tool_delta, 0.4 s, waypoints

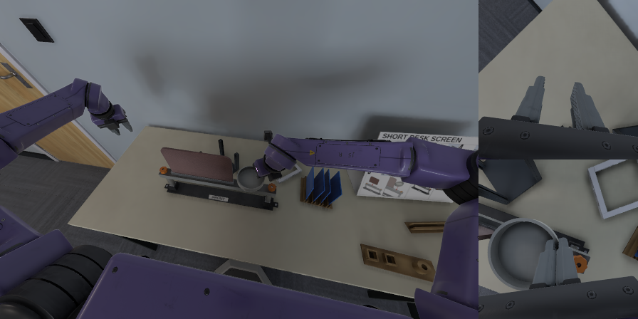R 86 498 320, -11 94 31, 94 0 34, 5. L -487 463 516, -15 94 31, 90 0 44, 38. Base. Camera 706, 0 79 61, 100 0 0

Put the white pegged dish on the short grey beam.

R499499505501500500495 L500500500 B500500500
